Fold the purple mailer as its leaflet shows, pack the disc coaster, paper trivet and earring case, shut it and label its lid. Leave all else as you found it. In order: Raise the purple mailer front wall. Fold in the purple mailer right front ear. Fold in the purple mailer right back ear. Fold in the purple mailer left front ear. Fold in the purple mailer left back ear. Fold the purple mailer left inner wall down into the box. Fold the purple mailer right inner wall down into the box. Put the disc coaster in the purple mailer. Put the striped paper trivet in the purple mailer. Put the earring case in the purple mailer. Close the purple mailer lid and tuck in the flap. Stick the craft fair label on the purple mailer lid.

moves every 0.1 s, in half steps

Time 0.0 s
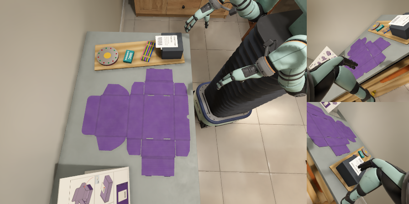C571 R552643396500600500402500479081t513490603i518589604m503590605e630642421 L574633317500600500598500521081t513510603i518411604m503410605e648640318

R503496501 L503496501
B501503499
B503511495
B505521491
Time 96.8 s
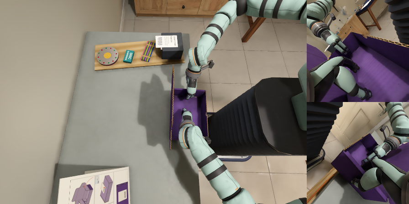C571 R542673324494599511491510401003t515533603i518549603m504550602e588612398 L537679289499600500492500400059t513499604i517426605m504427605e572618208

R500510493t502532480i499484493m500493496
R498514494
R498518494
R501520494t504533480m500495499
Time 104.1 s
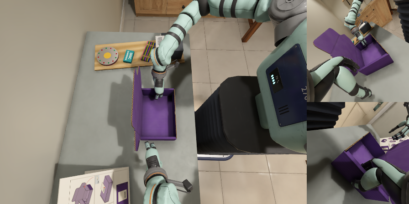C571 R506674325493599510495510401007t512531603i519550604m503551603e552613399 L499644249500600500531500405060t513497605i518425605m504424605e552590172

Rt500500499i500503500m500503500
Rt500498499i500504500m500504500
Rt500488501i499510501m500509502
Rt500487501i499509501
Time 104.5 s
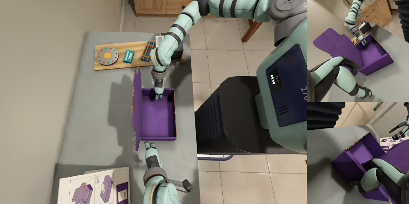C571 R505674325493599510495510401016t512527603i519555604m503556603e552613399 L499644249500600500531500405060t513497605i518425605m504424605e552590172

Rt500491502i499505501m501504502
hold
hold
hold
L503496505
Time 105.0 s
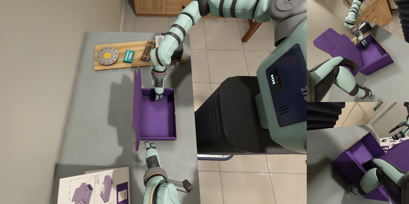C571 R505674325493599510495510401030t512518605i518561605m504560605e552613399 L499644249500600500531500405060t513497605i518425605m504424605e552590172

L502496510
L502498510
R503496501t501499500m500501500
R503468501t501495500i500505500m500505500
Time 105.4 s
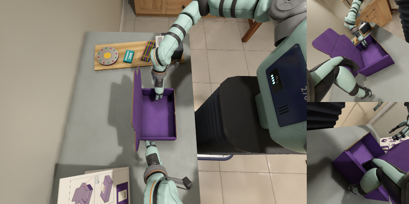C571 R505674325493599510495510401030t512518605i518561605m504560605e552613399 L499644251500600500531500405060t513497605i518425605m504424605e551590173

R501430502t500499500i500501500m500501500
R501414504t500495500i500505500m500505500
R500412510499502498500t500490500i500509500m500509500
R497424531495514496500t500487500i500512500m500512500
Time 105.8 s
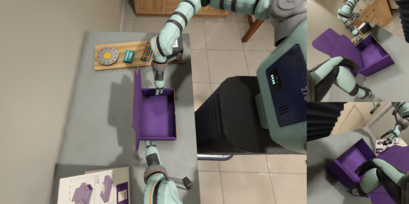C571 R505657326492599510494510401041t513513605i518566605m504567605e550603403 L500644251500600500531500405060t513497605i518425605m504424605e552590173

R492440559488532494500
R491450575485540493500
R490454580485540493500m500502500
R493468556491530494500
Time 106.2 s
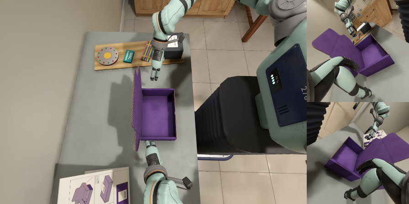C571 R503646340499600502468501405059t513503605i518575605m504575605e560595414 L500644251500600500531500405060t513497605i518425605m504424605e552590173

R498486521
hold
R501498497500500500500
hold
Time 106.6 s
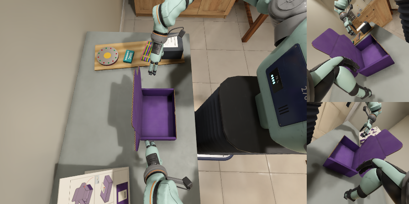C571 R503644343500600500462500407060t513503605i518575605m504576605e562593415 L499644251500600500531500405060t513497605i518425605m504424605e551590173

L503494501
R503482515500516500500 L503468501
R501460533500540500500 L503434501
R501448543500552500500 L503440501
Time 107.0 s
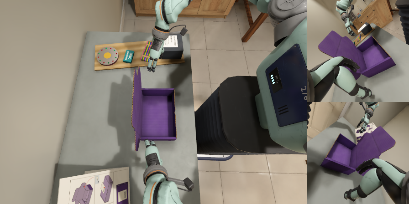C571 R503640347500600500449500414060t513503605i518575605m504576605e565589418 L499637251500600500531500405060t513497605i518425605m504424605e552587173

R501446543500554500500 L504472499
R494450543500554500500
R485454545500554500500
R473458545501554502500
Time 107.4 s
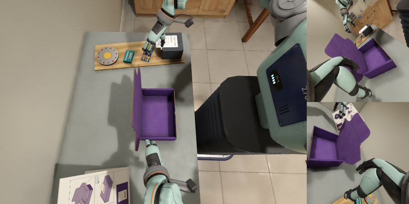C571 R501630357500600500418500442060t513503605i518575605m504576605e572579422 L500634251500600500531500405060t513497605i518425605m504424605e552585172

R463462548501554502500
R452468550504556502500
R445474550504556502500
R438478551505554504500
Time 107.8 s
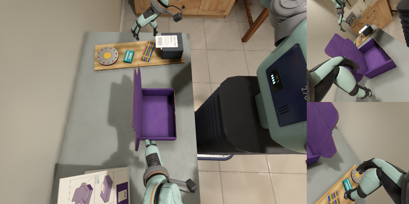C571 R490623368500600502402500481060t513503605i518575605m504576605e569576421 L500634251500600500531500405060t513497605i518425605m504424605e552585172

R432480550507554503500
R441500541504546502500
R458528531504532502500
R478528518504518502500
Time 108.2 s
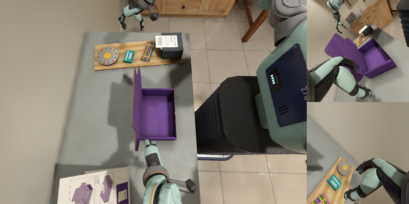C571 R477624378500600505401499515060t513503605i518575605m504576605e561579417 L499634251500600500531500405060t513497605i518425605m504424605e552585172

R495512506
hold
hold
hold
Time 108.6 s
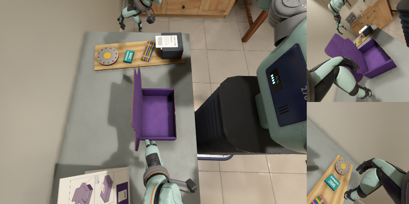C571 R476626379499600506402498518060t513503605i518575605m504576605e561580416 L500634251500600500531500405060t513497605i518425605m504424605e552585172

hold
L500498500
R501498497 L500498500
L500496500
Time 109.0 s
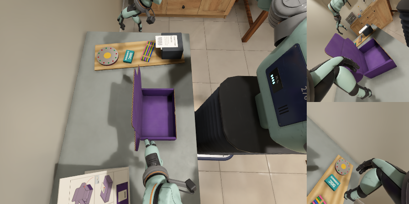C571 R476626378499600506402498518060t513503605i518575605m504576605e560580416 L499634251500600500531500405060t513497605i518425605m504424605e551585172

hold
hold
hold
Rt500498500i500504500m500501500
Rt500489499i500514497m500508499
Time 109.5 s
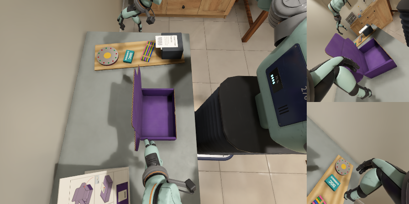C571 R476626378499600506402498518061t513502605i518576605m504576605e560580416 L499634251500600500531500405060t513497605i518425605m504424605e551585172

Rt499478494i500525491m500519495
Rt498472488i500528487m500527490
Rt499477486i500521488m500526488
Rt501486489m500517490
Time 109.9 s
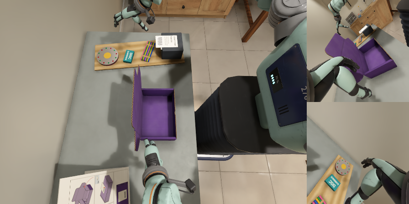C571 R476626378499600506402498518081t511472593i518607592m504605595e560580416 L499634251500600500531500405060t513497605i518425605m504424605e551585172

Ri500505496
Rt501498497
hold
R500504500 L502506499
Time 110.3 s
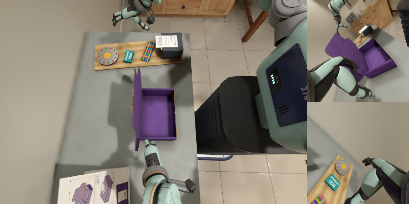C571 R476626378499600506402498518081t513469589i518610590m503610591e560580416 L499634251500600500531500405060t513497605i518425605m504424605e551585172

R500520500e494530499 L502520499e496530501
R502536499e494550502 L502536499e494550499
R500550500e492558503 L500548500e492556498
R498546501500502500500e492554503 L498546501e492552498
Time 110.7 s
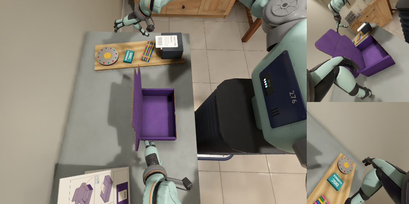C571 R475636378500600506402498518081t513469589i518610590m503610591e559589416 L499644251500600500531500405060t513497605i518425605m504424605e551594172

R503538501e493548505 L503538501e492548498
R504534499e493544505 L504534499500500500500e492544496
R504536499e493546505 L504536499e491546497
R503536501e493546505 L502536499e491546497
